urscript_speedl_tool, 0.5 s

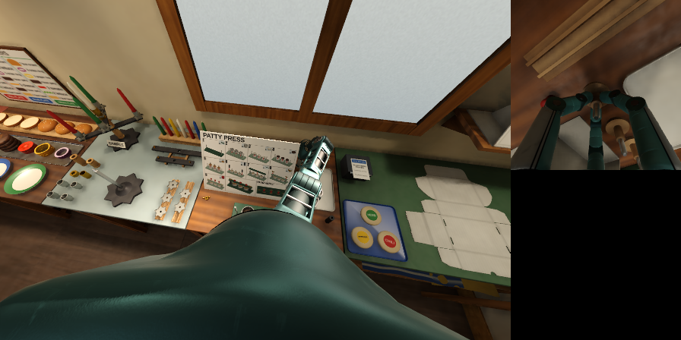R 247 765 496, 0 100 0, 31 0 -95, 15, tips 0 -14 153, 14 8 153, -14 8 153. Base. Camera 797, 0 86 51, 100 0 0

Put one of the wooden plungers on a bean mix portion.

speedl(in_tool([-0.011, 0.035, -0.066, 0.00, 0.00, 0.03]), a=5)
rq_move(255)
set_thumb([0.000, 0.014, -0.007])
set_index([-0.017, -0.010, -0.010])
set_middle([0.017, -0.009, -0.010])
set_base([0.000, 0.000, 0.000])
